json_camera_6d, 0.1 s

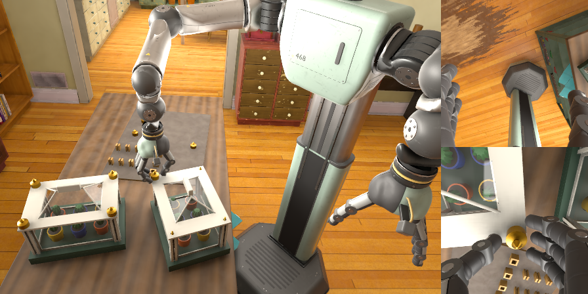R -203 81 979, -8 79 61, -94 15 -32, 34, tips 0 -25 145, 23 21 146, 0 27 147, -23 21 146. L 290 161 588, -6 79 62, -91 -30 29, 126, tips 0 76 145, 23 -74 147, 0 -74 147, -23 -74 147. Base. Camera 847, 6 -79 -61
{"right": {"position": [-0.203, 0.081, 0.979], "rotation": [0.341, 0.595, -0.728, -0.937, 0.151, -0.315], "gripper": 0.034, "thumb": [0.000, -0.025, 0.145], "index": [0.023, 0.021, 0.146], "middle": [0.000, 0.027, 0.147], "ring": [-0.023, 0.021, 0.146]}, "left": {"position": [0.290, 0.161, 0.588], "rotation": [-0.412, 0.543, -0.731, -0.909, -0.297, 0.292], "gripper": 0.126, "thumb": [0.000, 0.076, 0.145], "index": [0.023, -0.074, 0.147], "middle": [0.000, -0.074, 0.147], "ring": [-0.023, -0.074, 0.147]}, "base": [0.000, 0.000, 0.000]}

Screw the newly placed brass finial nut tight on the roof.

{"right": {"position": [-0.203, 0.081, 0.979], "rotation": [0.342, 0.594, -0.728, -0.936, 0.152, -0.316], "gripper": 0.037, "thumb": [0.000, -0.027, 0.145], "index": [0.023, 0.026, 0.147], "middle": [0.000, 0.027, 0.146], "ring": [-0.023, 0.025, 0.147]}, "left": {"position": [0.290, 0.162, 0.588], "rotation": [-0.412, 0.544, -0.731, -0.909, -0.297, 0.292], "gripper": 0.126, "thumb": [0.000, 0.076, 0.145], "index": [0.023, -0.074, 0.147], "middle": [0.000, -0.074, 0.147], "ring": [-0.023, -0.074, 0.147]}, "base": [0.000, 0.000, 0.000]}
